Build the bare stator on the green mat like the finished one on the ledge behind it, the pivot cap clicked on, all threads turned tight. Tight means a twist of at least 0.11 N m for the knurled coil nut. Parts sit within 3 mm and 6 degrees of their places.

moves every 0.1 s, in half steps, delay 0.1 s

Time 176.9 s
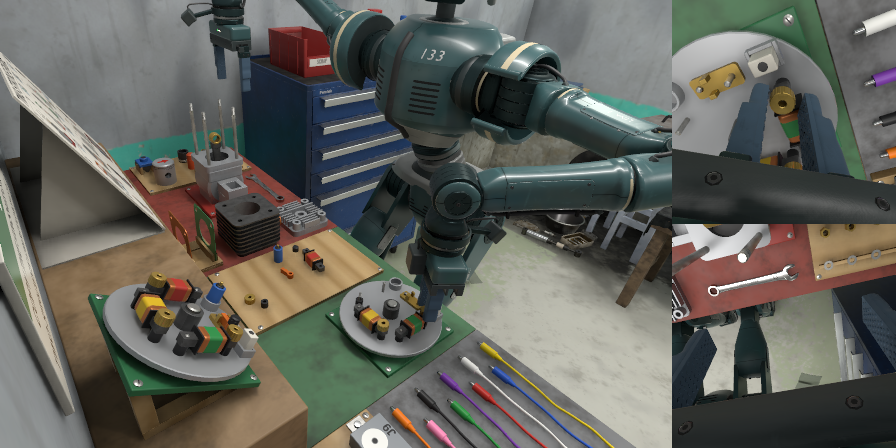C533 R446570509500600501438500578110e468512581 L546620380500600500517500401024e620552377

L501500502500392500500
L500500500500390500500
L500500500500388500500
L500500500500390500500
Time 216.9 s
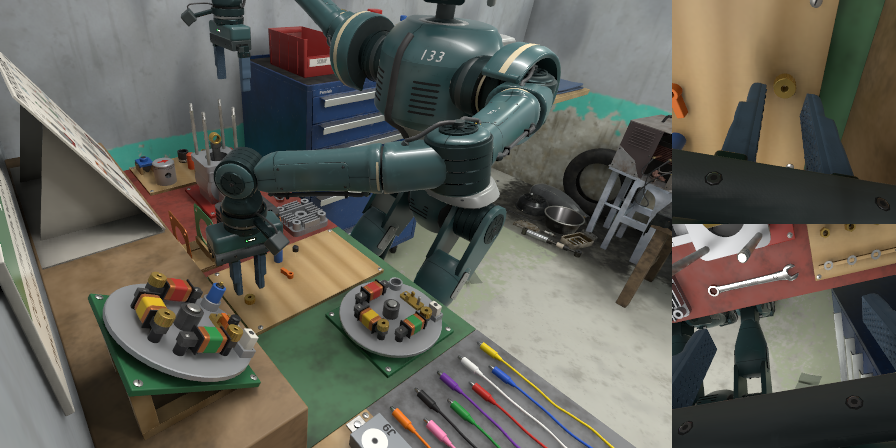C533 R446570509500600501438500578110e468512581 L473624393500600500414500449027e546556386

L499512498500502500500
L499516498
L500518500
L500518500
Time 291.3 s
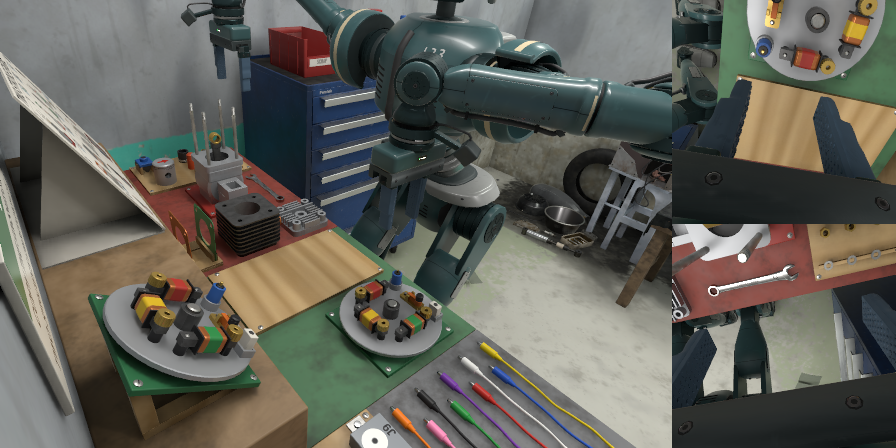C533 R446570509500600501438500578110e467512581 L533589397500600500422500438048e604536374

hold
hold
hold
hold
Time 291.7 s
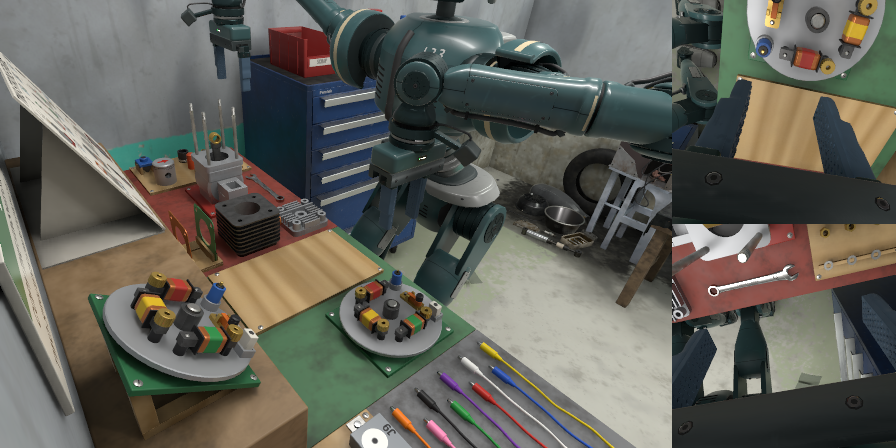C533 R446570509500600501438500578110e467512581 L533589397500600500422500438048e604536374

done
